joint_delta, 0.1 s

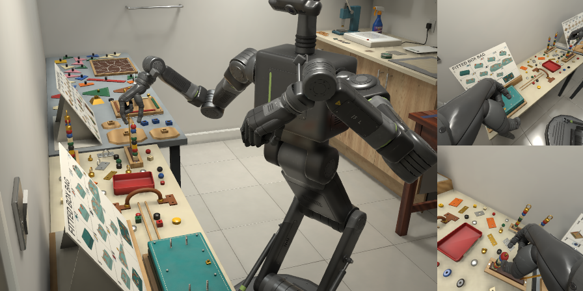R joints -20 43 58 116 62 -90 14, 290 -540 185, 11 23 -97, 90 -43 0, 19, tips 15 22 124, 15 67 125, 6 45 64, -10 41 57, -22 40 52. L joints 75 52 -39 99 103 -91 15, 429 202 375, -27 -28 -92, -76 65 2, 29, tips 15 -16 124, 15 -78 125, 6 -44 74, -10 -41 66, -22 -39 59. Torso joints 344. Base. Camera 1232 872 826, -64 -65 -41, -71 70 1

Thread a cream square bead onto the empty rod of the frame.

R511533519505522466525513t500492500i500511500m500499504r500499504l501499504 L500500500500500500500501t500500500i500500500m500500500r500500500l500500500 B500500500
